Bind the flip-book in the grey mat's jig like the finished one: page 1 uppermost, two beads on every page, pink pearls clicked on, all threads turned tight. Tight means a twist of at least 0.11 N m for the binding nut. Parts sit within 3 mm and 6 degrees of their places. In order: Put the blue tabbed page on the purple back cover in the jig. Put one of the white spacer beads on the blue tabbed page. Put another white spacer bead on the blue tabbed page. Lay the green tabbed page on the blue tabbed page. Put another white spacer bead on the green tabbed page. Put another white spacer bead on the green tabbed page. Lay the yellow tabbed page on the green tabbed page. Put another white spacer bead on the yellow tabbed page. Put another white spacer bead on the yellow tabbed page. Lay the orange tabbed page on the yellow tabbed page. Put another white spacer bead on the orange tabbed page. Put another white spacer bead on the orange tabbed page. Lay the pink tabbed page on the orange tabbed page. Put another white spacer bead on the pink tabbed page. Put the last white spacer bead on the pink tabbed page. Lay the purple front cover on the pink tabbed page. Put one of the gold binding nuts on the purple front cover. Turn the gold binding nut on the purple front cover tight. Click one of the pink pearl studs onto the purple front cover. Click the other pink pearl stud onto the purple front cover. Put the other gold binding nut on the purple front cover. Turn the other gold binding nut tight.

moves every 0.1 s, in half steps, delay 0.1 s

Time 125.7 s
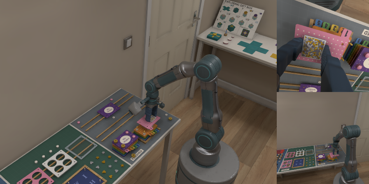C538 R529818586495600493438491422049e592693548

R486498476
R482500469
R484500472
R488500479
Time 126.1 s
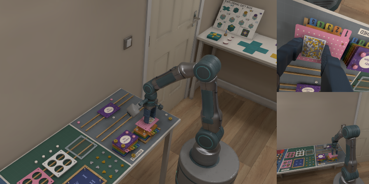C538 R526818581495600493438491422049e591693546

R493498488
R499500494
R501502497
R502504499
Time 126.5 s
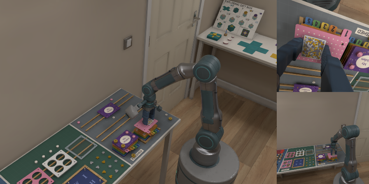C538 R525819580495600493438491422049e591693546

R502504499
hold
hold
hold
R502502499
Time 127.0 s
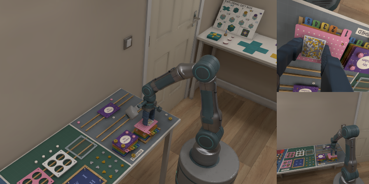C538 R525820580495600493438491422049e590693547

R502508499
R502510499
R500506500
R500504500
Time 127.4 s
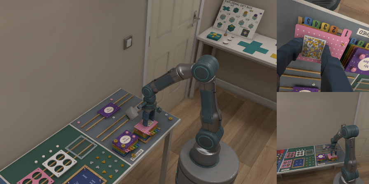C538 R525822580495600493438491422049e589694547

R502502499
R502500499502500499500
hold
R501498497
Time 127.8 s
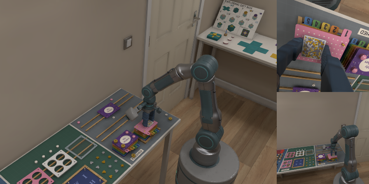C538 R525822580495600494437492422049e588694547

hold
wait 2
R502506499
R502516499
R502516499
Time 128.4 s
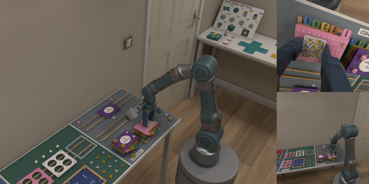C538 R525823580495600494438492422049e587694548

R502508499500500500510
R501500497
hold
hold
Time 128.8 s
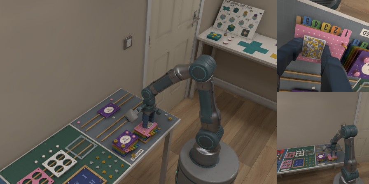C538 R525825580495600493437492422057e586694549

R501498497
hold
hold
hold
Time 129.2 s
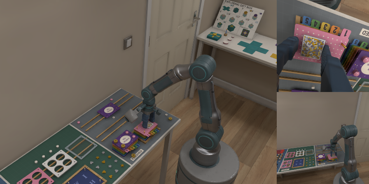C538 R525825579495600494437492422059e586694549

hold
R501482497
R502464499498502501497
R514456513490508499500
R534460532480516493491
R552478551465526487500
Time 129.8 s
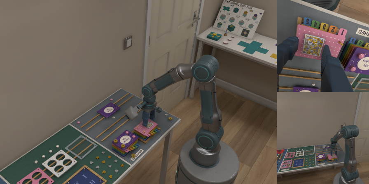C538 R526819581496599489435489425053e590694548

R560494563454534482494
R561508564445538480500
R561514560444540478493
R559516556444542478500
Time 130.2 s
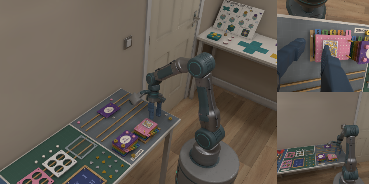C538 R538818593500590457417476449040e584700568

R556518556445542480494
R555520557445540480500
R555524557447540479494
R555530557450538480500
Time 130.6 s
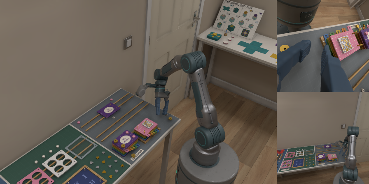C538 R549822606494567426404476487027e583715595

R552534556455534484500
R540536544468524488500
R528534530482512492500
R514520513494504497500
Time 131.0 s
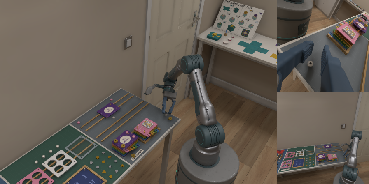C538 R558829617482545412402487513025e588731612

hold
hold
hold
R499504498500500500495
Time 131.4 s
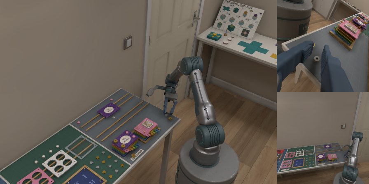C538 R559831618482543412402488514025e588732613

R497512499500500500493
R499516498
R501516497
R503510496
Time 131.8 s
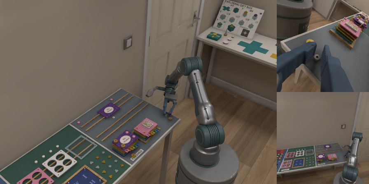C538 R559834618482543412402488514018e588734615

R502504499
hold
R502502499500500500493
hold
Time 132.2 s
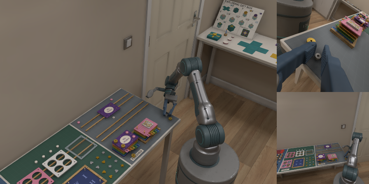C538 R559835618482543412402488515017e588735615

hold
R501500497503500501500
R499500498
hold
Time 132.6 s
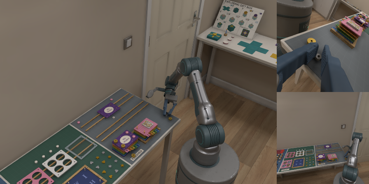C538 R559835618482543412402488514013e588735615

R499500498501500502497
hold
hold
R499486498
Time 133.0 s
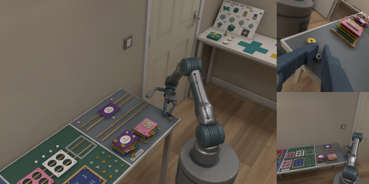C538 R559835618482543412402487514013e588735615

R498472497
R489454488502502499500
R476444477
R453442460500506500500
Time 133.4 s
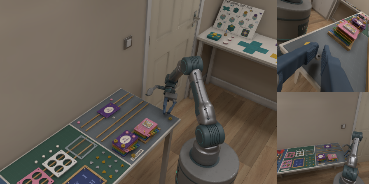C538 R557827616481544412402488515013e587729611

R436448447500508500500
R426456438500510500500
R421462436499510503500
R420468435499512503500
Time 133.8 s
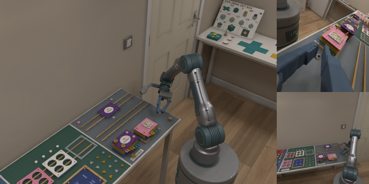C538 R542818604476544413403488521013e583720600

R419474433500512500500
R420478430500512500500
R420484430498512501500
R423490431499510503500
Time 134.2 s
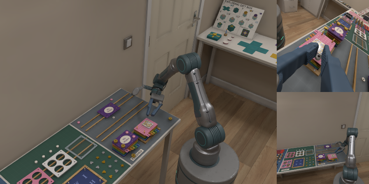C538 R523814589469544416405488529013e577714591

R429496434501508502500
R446502445500506500500
R463508459
R481506478
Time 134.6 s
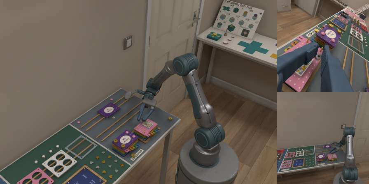C538 R514815579466544417406488532013e572713585

hold
R503498496
hold
R500498496
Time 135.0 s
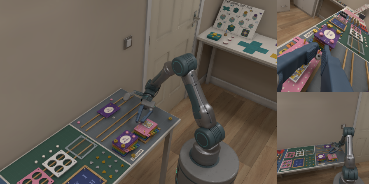C538 R513815578466544417406488532013e571713585

R494498485501500502500
R490500474500500504500
R486500467
R488498470499500503500
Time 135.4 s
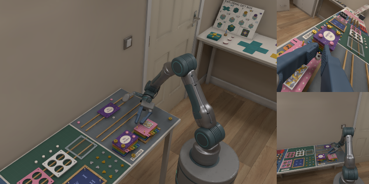C538 R511815574465543417406486532013e570712583

R492498477
R496498484
R498500492
R501502497
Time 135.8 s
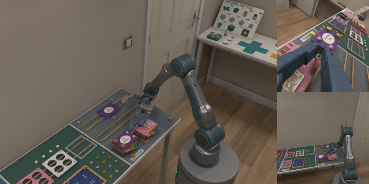C538 R509816571465543417406486532013e569712582

R502504499
R502504499
R501502497
hold
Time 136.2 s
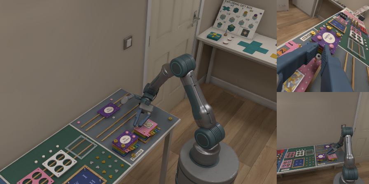C538 R509817571465542417406486532013e569713582

hold
hold
R501514497
R501528497
R501526497
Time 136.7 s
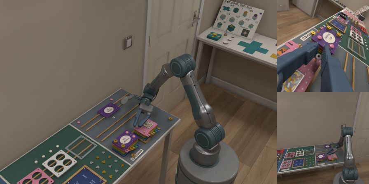C538 R509819571465542416406486532013e568714584

R502512499501500502510
R500502500501500502507
hold
R499498498
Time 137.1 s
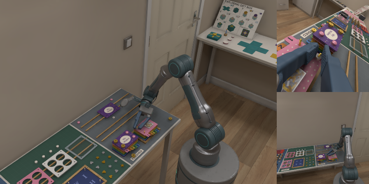C538 R509821571464542416407485532021e567715585

hold
hold
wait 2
R503480510
R504464523500504500500
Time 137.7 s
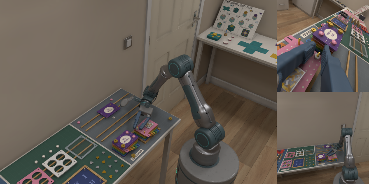C538 R509820572465542416406485532020e567715585

R491462537500518500500
R472472543500534500500
R452484550500548500500
R442494555500558500500
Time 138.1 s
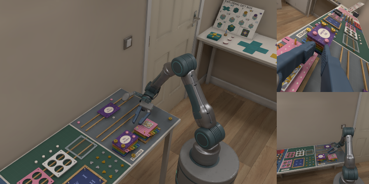C538 R505815580452542423413486547020e572712584

R439502555500564500500
R442506553500566500503
R444508552500568500500
R446510551500568500500
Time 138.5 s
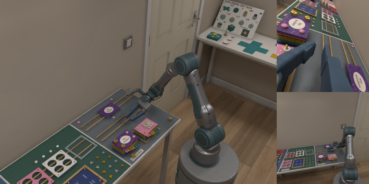C538 R491816593421542456446487583023e575709581

R448514550500568500500
R449516552500568500500
R450520553499568498500
R450526553499566498500
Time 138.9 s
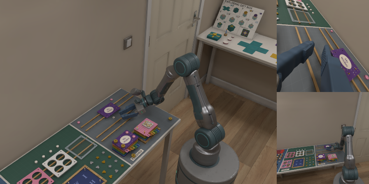C538 R482819603410542491485487598023e570708575

R454532549500560500500
R459538541502550499500
R470542528501534497500
R480540518
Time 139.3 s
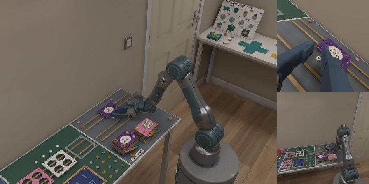C538 R473827613414543526523488597023e559713572

R490524508500506500500
hold
hold
hold
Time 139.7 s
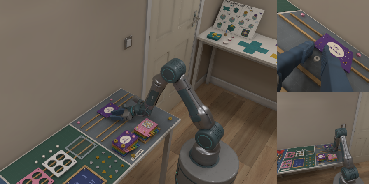C538 R471831614415544530527488596023e556715573

R501506502502500499496
R499514503502500499495
R499518503
R500514500
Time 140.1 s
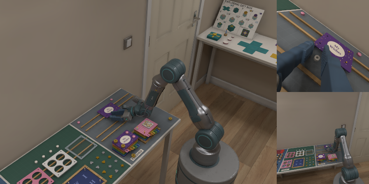C538 R471833615415544530527487595023e555717574

R501510497
R501504497
hold
R502500499500500500493
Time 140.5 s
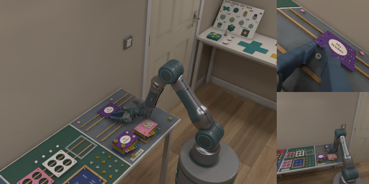C538 R470835615415544530527487595018e554718575

hold
hold
hold
R502486499500500500497
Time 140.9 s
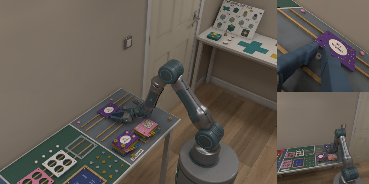C538 R470835615415544530527488596013e554718575

R505470497500498500500
R517450486501488502500
R537442472500474500500
R562444456500456500500
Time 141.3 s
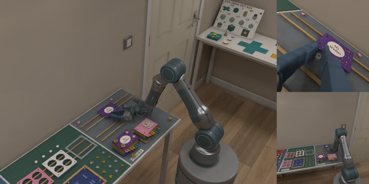C538 R473829613413543525522488597013e561712574

R581452444502440499500
R589464434502430499500
R588470432500426500500
R590478431499424498500
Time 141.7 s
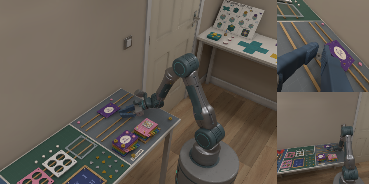C538 R488820602411543488481487597013e576707577

R591480433499424498500
R594482431499424498500
R598486429499426498500
R600488428499430498500
